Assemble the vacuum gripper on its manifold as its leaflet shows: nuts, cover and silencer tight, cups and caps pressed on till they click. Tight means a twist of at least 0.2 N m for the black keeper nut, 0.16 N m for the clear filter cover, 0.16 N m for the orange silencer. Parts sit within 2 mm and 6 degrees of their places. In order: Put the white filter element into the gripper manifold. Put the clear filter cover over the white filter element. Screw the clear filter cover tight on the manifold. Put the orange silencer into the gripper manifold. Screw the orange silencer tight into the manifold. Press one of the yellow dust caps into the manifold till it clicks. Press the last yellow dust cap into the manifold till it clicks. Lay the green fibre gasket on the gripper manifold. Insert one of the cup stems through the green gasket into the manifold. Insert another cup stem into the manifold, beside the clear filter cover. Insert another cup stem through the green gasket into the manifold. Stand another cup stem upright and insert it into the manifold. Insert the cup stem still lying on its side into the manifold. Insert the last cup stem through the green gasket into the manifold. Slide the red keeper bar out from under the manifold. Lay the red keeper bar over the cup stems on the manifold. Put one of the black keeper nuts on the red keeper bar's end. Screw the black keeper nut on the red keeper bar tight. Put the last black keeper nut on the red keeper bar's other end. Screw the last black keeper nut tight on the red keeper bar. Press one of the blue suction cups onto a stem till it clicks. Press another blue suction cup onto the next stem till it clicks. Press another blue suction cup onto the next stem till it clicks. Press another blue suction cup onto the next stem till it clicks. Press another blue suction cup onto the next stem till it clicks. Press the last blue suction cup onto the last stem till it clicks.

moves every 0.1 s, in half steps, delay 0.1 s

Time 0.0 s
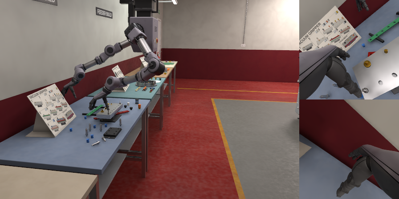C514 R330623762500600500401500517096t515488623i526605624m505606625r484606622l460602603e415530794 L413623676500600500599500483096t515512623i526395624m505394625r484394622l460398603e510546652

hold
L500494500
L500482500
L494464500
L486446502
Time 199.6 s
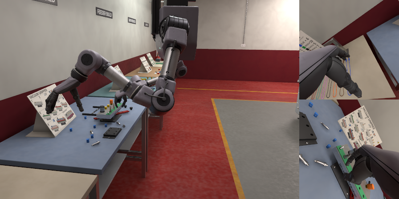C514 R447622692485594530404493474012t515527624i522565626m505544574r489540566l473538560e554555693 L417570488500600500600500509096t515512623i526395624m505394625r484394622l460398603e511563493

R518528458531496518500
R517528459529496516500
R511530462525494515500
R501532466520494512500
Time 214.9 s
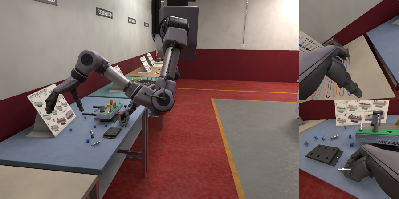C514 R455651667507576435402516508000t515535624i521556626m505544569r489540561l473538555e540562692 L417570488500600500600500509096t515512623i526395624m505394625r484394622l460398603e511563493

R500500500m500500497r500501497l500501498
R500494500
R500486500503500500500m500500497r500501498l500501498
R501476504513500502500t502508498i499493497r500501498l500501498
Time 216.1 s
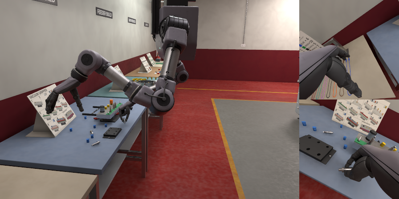C514 R456643673502598479401505515000t514536624i521557626m505544566r488542558l472539553e553562680 L417570488500600500600500509096t515512623i526395624m505394625r484394622l460398603e511563493

R503496511551506501500m500501498r500501498
R501496513551508501500i499492497
R501498513550508500500
R503498511550508500500
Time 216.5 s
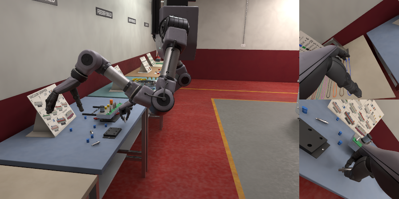C514 R456642677501599514402498521000t514535624i521556625m505545563r488543556l472540551e556566665 L417570488500600500600500509096t515512623i526395624m505394625r484394622l460398603e511563493

R501498513550510500500
R503502511548510498500
R498502513548510498500
R498502513545512498500t503508498i499493497
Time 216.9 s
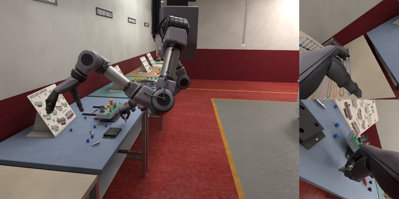C514 R457641681504589546404491525000t514536624i521556625m505545563r488543556l472540551e554569655 L417570488500600500600500509096t515512623i526395624m505394625r484394622l460398603e511563493

R500504514547512497500t503505499i500495498m500499501r500499501l500500501
R500510514551514496500m500499502r500499502l500499502
R498516516551514496500m500499503r500499503
R497516511538512497500t501507498l500499502
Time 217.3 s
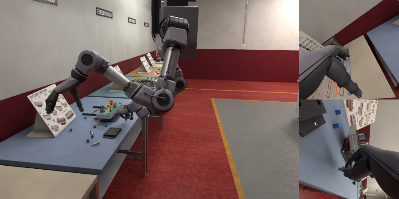C514 R457642685511568573406483530001t516535625i521557625m505544565r488542557l472540552e546572649 L417570488500600500600500509096t515512623i526395624m505394625r484394622l460398603e511563493

R498514507520506498500t501508498i499494498
R501508501507502499500t501509498i499493498
Rt502507498m500500499r500500499l500500499
R500500500t502505499i500495499m500501500
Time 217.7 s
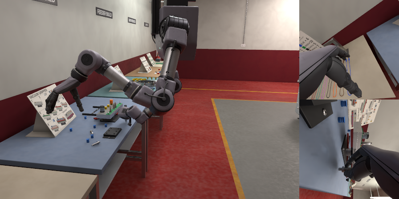C514 R457644687515557581407480531000t515536625i521557626m505544566r488542559l473539554e539575648 L417570488500600500600500509096t515512623i526395624m505394625r484394622l460398603e511563493

Rm500500501r500500501l500500501
hold
Rr500499502
R500502500
R501504501498500504500
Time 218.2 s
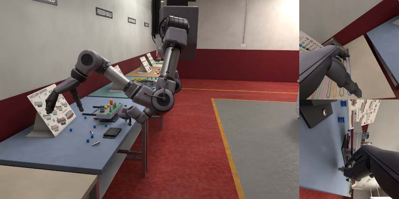C514 R457644687515557581407480531001t516535625i521557626m505544567r488542560l473539555e539575648 L417570488500600500600500509096t515512623i526395624m505394625r484394622l460398603e511563493

R501506501497500506500
R501506501496500504500
R500504500
R500504500
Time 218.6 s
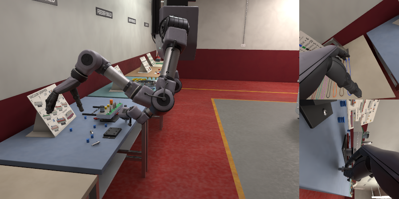C514 R457645687514559579408478532001t516535625i521557626m505544567r488541560l473539555e539575648 L417570488500600500600500509096t515512623i526395624m505394625r484394622l460398603e511563493

hold
R500502500
R500500500
hold
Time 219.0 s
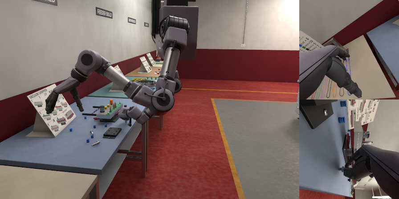C514 R457646687513559579408478532000t516535625i521557626m505544567r488541560l473539555e539575648 L417570488500600500600500509096t515512623i526395624m505394625r484394622l460398603e511563493

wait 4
Rt500503499i499496499
Rt500501500i500499500
Rt500499500i500501500
hold
